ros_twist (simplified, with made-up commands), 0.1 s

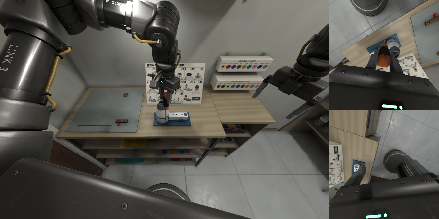R 485 -310 341, 0 0 -100, -73 -69 0, 110. L 493 92 281, 0 0 -100, 47 88 0, 31. Base. Camera 126 16 640, 64 14 -76, 21 -98 0

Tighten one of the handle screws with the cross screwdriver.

right_twist: {linear: {x: 0.000, y: 0.000, z: 0.000}, angular: {x: 0.00, y: 0.00, z: 0.00}}
right_gripper: {position: 0.110}
left_twist: {linear: {x: 0.106, y: -0.051, z: 0.050}, angular: {x: 0.00, y: 0.00, z: 0.74}}
left_gripper: {position: 0.000}
cmd_vel: {linear: {x: 0.000, y: 0.000}, angular: {z: 0.00}}
